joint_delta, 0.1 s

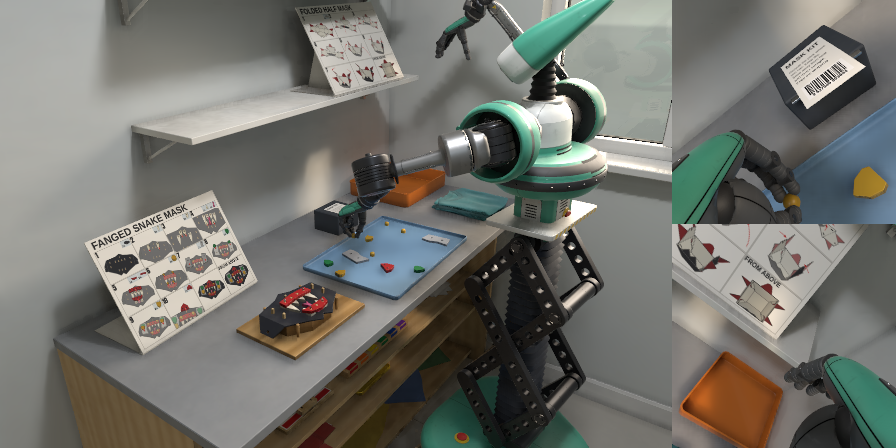R joints 106 53 -53 80 -104 104 -164, 510 -334 569, 0 0 -100, 99 10 0, 96, tips 15 -12 123, 21 106 124, 4 106 125, -13 107 122, -28 104 102. L joints 74 47 -102 100 31 -58 86, 520 173 54, 1 -1 -100, -99 -15 -1, 8, tips 15 -34 124, 24 -56 126, 6 -57 125, -10 -40 59, -21 -40 54. Torso joints 352. Base. Camera -637 1414 827, 65 -65 -40, -71 -70 -2

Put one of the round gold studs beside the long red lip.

R500500500501500500501500 L519588508572518503465492t502487496i499507498m500504498r500499498l500500499 B500500500
